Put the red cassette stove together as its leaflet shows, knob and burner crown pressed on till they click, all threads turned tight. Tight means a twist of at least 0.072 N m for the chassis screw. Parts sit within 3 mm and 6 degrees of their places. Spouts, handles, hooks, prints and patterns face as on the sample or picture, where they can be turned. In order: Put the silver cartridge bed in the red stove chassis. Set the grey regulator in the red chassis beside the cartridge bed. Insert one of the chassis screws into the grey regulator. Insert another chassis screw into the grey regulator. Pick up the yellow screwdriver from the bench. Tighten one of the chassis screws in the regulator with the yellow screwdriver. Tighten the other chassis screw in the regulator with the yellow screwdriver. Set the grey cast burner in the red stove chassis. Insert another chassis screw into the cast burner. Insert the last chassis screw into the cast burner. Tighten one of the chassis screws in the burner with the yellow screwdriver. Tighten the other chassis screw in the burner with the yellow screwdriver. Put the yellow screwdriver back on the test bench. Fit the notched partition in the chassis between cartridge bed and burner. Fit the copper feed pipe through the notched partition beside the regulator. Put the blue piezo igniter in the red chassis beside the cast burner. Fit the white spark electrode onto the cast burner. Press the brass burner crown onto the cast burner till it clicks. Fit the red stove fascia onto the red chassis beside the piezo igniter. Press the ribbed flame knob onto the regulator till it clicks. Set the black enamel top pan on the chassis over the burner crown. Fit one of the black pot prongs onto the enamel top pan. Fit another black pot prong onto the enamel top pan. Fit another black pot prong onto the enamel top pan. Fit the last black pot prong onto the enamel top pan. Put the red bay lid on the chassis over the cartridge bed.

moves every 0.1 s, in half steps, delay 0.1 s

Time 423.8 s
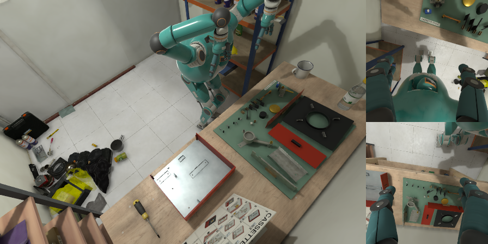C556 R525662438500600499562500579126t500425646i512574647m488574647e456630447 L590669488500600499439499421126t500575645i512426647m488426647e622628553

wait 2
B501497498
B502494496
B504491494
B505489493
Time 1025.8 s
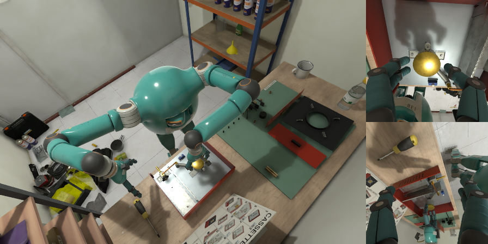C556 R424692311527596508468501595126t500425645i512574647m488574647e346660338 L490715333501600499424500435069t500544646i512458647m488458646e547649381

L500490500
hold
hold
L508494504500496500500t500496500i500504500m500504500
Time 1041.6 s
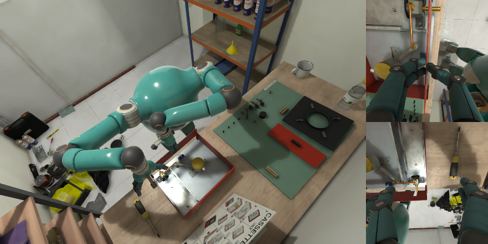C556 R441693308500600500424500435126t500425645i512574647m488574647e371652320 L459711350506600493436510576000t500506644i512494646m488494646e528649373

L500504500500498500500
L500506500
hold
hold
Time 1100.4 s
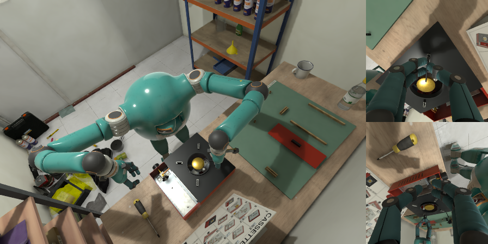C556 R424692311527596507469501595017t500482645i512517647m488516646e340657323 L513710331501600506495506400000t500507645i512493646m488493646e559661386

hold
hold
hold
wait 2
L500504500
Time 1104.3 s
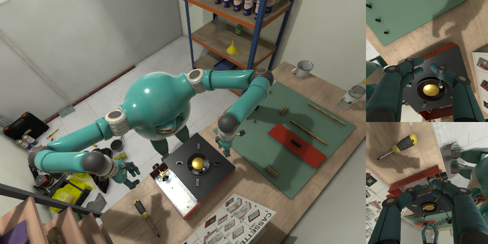C556 R424692311527596507469501595017t500482645i512517647m488516646e340657323 L523705346499600504523504403013t500516645i512485646m488485647e567657401

L559508586499452498500
L558512586499452498500
L558514586500452500500
L558514588500452500500
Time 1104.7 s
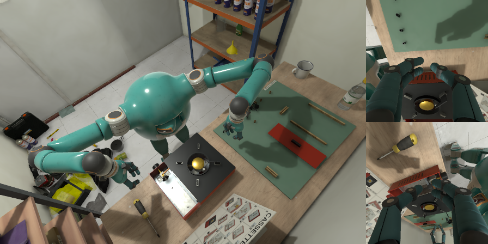C556 R424692311527596507469501595017t500482645i512517647m488516646e340657323 L537708368498600502561503421013t500516645i512485646m488485647e574658432

L558516586499452498500
L558520586499452498500
L559522586501452497500
L559524586501452497500
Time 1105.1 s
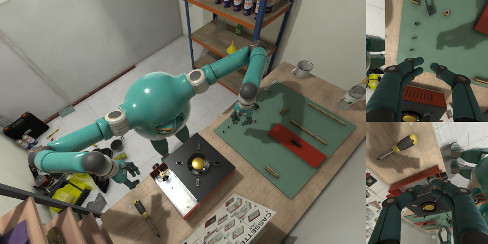C556 R424692311527596507469501595017t500482645i512517647m488516646e340657323 L550712387498600500585502448013t500516645i512485646m488485647e570660459

L558526586499454498500e452508606
L553528579499458498500e452510591
L544526565499462498500e457508569
L529522545501474497500
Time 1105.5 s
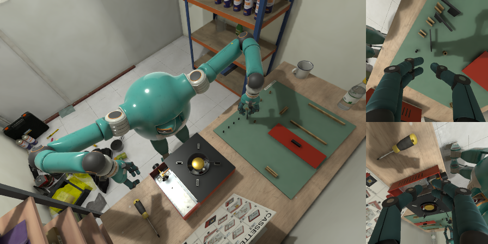C556 R424692311527596507469502595017t500482645i512517647m488516646e340657323 L562718404499600499598501478013t500516645i512485646m488485647e560661479

L517516526501486497500
L508508510
hold
L500502500500500500500
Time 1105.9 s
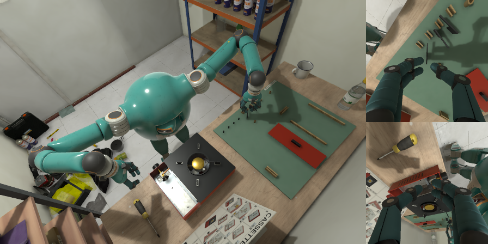C556 R424692311527596507469502595017t500482645i512517647m488516646e340657323 L564720408500600500599500484013t500516645i512485646m488485647e558661482

L500500500
hold
hold
hold
L497518499500498500500
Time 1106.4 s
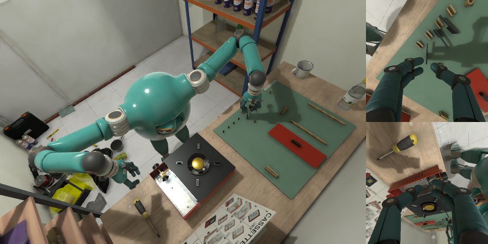C556 R424692311527596507469501595017t500482645i512517647m488516646e340657323 L564720408500600500599500485013t500516645i512485646m488485647e557661482

L497534499
L498538501
L500532500
L500524500
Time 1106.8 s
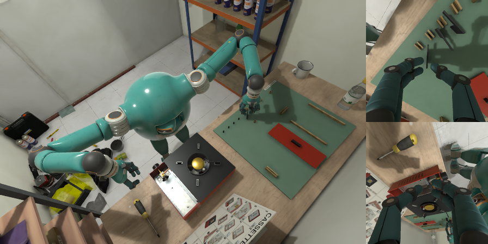C556 R424692311527596507469501595017t500482645i512517647m488516646e340657323 L564728408500600500599500485013t500516645i512485646m488485647e558661482

L500518500
hold
hold
L500500500
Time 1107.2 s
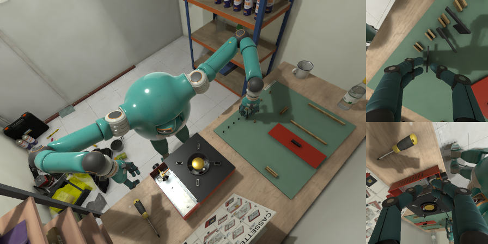C556 R424692311527596507469501595017t500482645i512517647m488516646e340657323 L564730408500600500599500485013t500515645i512485646m488485647e558660481

hold
Lt500496500i500504500m500504500
Lt500495500i500505500m500505500
Lt500495500m500505500
Lt500495500i500505500m500505500
Lt500495500i500505500m500505500
Lt500495500i500505500m500505500
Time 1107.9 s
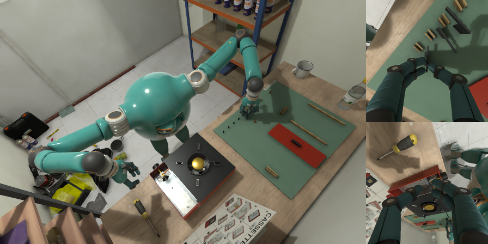C556 R424692311527596507469501595017t500482645i512517647m488516646e340657323 L564730408500600500599500485001t500510646i512491647m488491647e558660481

Lt500497499i500502499m500502499
Lt500492495i500506496m500507496
Lt500486492i500511494m500511494
Lt500485491i500512494m500512494
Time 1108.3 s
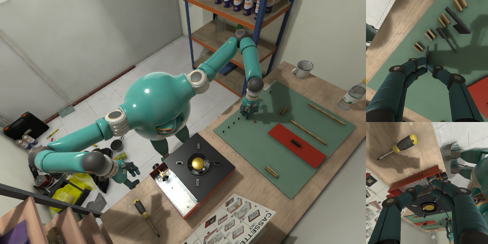C556 R424692311527596507469501595017t500482645i512517647m488516646e340657323 L564730408500600500599500486000t500508645i512492646m488493646e558660481

Lt500485492
Lt500486493
hold
hold
L500490500
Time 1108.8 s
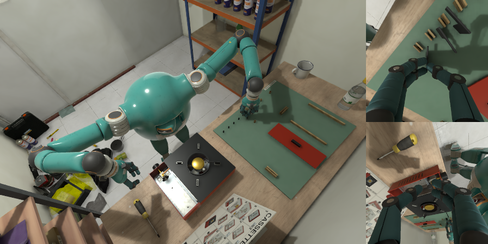C556 R424692311527596507469501595017t500482645i512517647m488516646e340657323 L564730408500600500599500485000t500507645i512493646m488493646e558660481

L500480500
L500470500
L500466500
L500470500
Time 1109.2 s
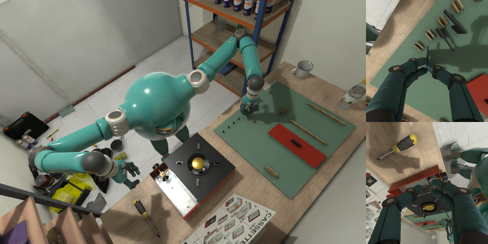C556 R424692311527596507469501595017t500482645i512517647m488516646e340657323 L564725408500600500599500486000t500507645i512493646m488493646e557660482

L500478500
L500486500
hold
hold
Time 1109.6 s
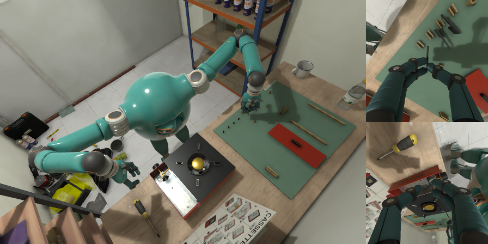C556 R424692311527596507469501595017t500482645i512517647m488516646e340657323 L564721408500600500599500486000t500507645i512493646m488493646e557660482

hold
hold
L493496492500504500500
L483492480500508500500
L469484462501516502500
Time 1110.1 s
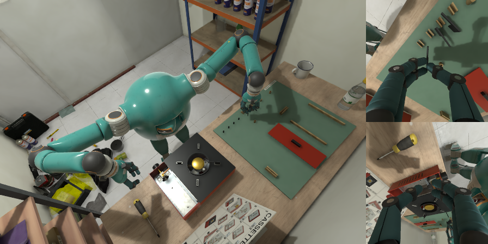C556 R424692311527596507469502595017t500482645i512517647m488516646e340657323 L562720406500600500598500483000t500507645i512493646m488493646e559660480

L455476445501526502500
L442470433501532502500
L435470429501534502500
L430470426501536502500
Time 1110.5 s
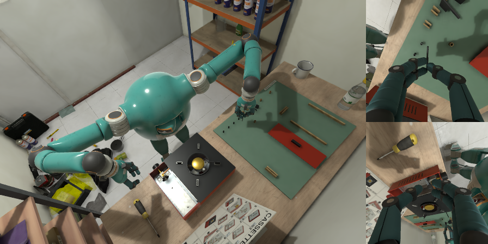C556 R424692311526596507469502595017t500482645i512517647m488516646e340657323 L552715394499600500593501464000t500507645i512493646m488493646e565660470

L428472429501536502500e534492390
L427474431501536502500e522486388
L427478431501536502500e512482387
L426480434501536502500
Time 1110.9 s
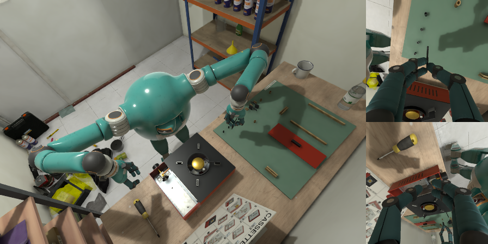C556 R424692311526596507469501595017t500482645i512517647m488516646e340657323 L534709376499600502578502437000t500507645i512493646m488493646e574657439

L425482436501536502500
L423484439501536502500
L421486439501536502500
L418490442501536502500
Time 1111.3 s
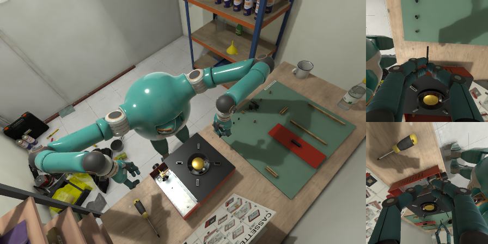C556 R424692311526596507469502595017t500482645i512517647m488516646e340657323 L517705363499600503558504418000t500507645i512493646m488493646e570655414

L417492445501536502500
L417492445499534503500e451488407
L418494447499534503500
L414498450501536502500
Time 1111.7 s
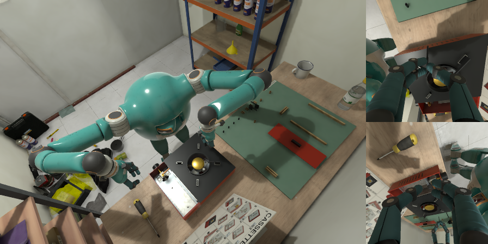C556 R424692311526596507469501595017t500482645i512517647m488516646e340657323 L501703352498600504537505407000t500507645i512493646m488493646e563653397

L412500451500536500500
L412502451500536500500
L414504454501536502500
L420510461501532502500
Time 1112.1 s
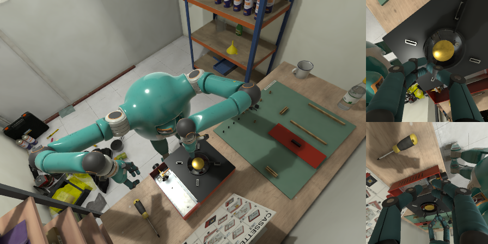C556 R424692311526596507469502595017t500482645i512517647m488516646e340657322 L482703341500600506510506401000t500507645i512493646m488493646e548653378

L431514468500526500500
L453516479500518500500
L475512489498510501500
L491508497
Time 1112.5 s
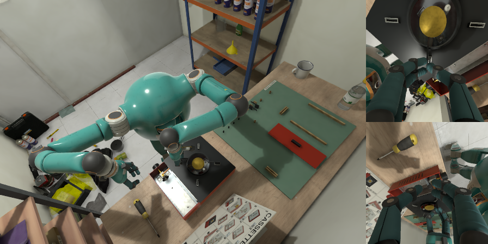C556 R424692311526596507469501595017t500482645i512517647m488516646e340657323 L468707335501600506492506401000t500507645i512493646m488493646e534655366

hold
L500500500
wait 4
L499502498
L499504498
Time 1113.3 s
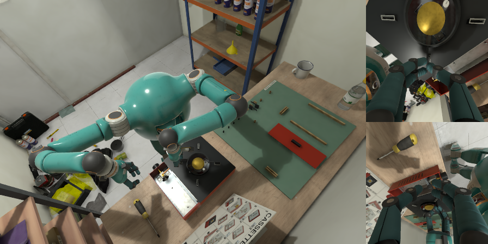C556 R424692311527596507469501595017t500482645i512517647m488516646e340657323 L468707335501600506492506401000t500507645i512493646m488493646e533656366

L499506498502500499500
L499504498
L499502498
hold
